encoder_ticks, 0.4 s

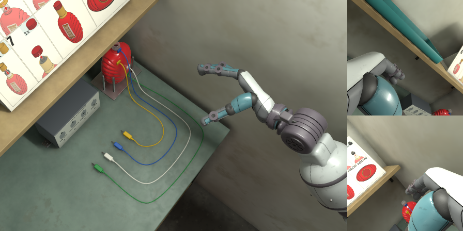R joints -26 20 55 143 46 -52 78, 379 -541 1179, 86 36 -37, 39 -92 2, 119, tips 21 -14 152, 30 130 154, 6 130 155. L joints 27 30 -21 118 67 -52 63, 602 3 1155, -10 -96 -27, -99 7 11, 119, tips 21 13 152, 30 -130 154, 6 -130 154. Torso joints 568. Camera 385 -58 2073, 5 -40 -91, -92 -37 12
1750,2277,2677,3675,2567,1451,2940,119,21,-14,152,30,130,154,6,130,155,2358,2393,1813,3396,2812,1455,2764,119,21,13,152,30,-130,154,6,-130,154,568

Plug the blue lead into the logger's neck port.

1750,2277,2677,3675,2567,1451,2940,100,21,-14,152,24,130,154,7,76,136,2358,2393,1813,3396,2812,1455,2764,119,21,13,152,30,-130,154,6,-130,154,568
